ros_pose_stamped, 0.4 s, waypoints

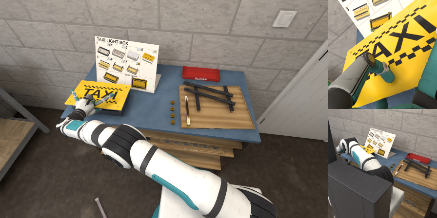R 552 669 111, 96 -1 -28, -28 0 -96, 49, tips 0 19 111, 112 -36 129, 23 32 149, -23 32 149, -115 -38 126. Base. Head 8 53. Camera 15 202 795, 59 8 -80, 14 -99 0
pose: {position: {x: 0.5516, y: 0.6688, z: 0.1109}, orientation: {x: -0.566, y: 0.567, z: -0.425, w: 0.421}}
gripper: {position: 0.0494}
thumb: {thumb_x: 0.0000, thumb_y: 0.0194, thumb_z: 0.1105}
index: {index_x: 0.1115, index_y: -0.0365, index_z: 0.1292}
middle: {middle_x: 0.0235, middle_y: 0.0316, middle_z: 0.1490}
ring: {ring_x: -0.0233, ring_y: 0.0317, ring_z: 0.1488}
little: {little_x: -0.1153, little_y: -0.0379, little_z: 0.1265}
base: {forward: 0.0000, left: 0.0000, turn_left: 0.000}
head: {pan: 0.140, tilt: 0.926}

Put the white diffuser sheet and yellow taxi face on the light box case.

pose: {position: {x: 0.5519, y: 0.6694, z: 0.1083}, orientation: {x: -0.565, y: 0.566, z: -0.427, w: 0.422}}
gripper: {position: 0.0342}
thumb: {thumb_x: 0.0000, thumb_y: 0.0222, thumb_z: 0.1059}
index: {index_x: 0.1118, index_y: -0.0362, index_z: 0.1298}
middle: {middle_x: 0.0182, middle_y: 0.0210, middle_z: 0.1459}
ring: {ring_x: -0.0181, ring_y: 0.0212, ring_z: 0.1458}
little: {little_x: -0.1160, little_y: -0.0378, little_z: 0.1261}
head: {pan: 0.138, tilt: 0.926}
